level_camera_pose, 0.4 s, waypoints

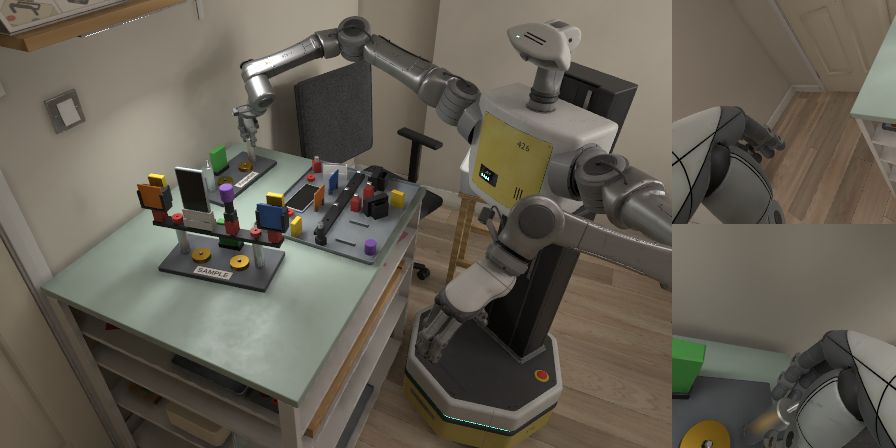R -293 774 1479, 1 100 0, -51 0 86, 29, tips 15 27 134, 25 72 135, 7 74 135, -11 44 63. L 197 639 535, 0 100 0, 86 0 51, 104, tips 9 10 133, 25 -112 135, 6 -113 135, -11 -113 131. Base. Camera 872, 0 61 79, 100 0 0
R427693620501600500449500586029t500500500i500500500m500500500r500500500 L549660384500600500586500551104t500500500i500500500m500500500r500500500 B500500500

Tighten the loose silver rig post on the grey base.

R427693620501600499403501524024t501504501i500498501m500496501r500499509
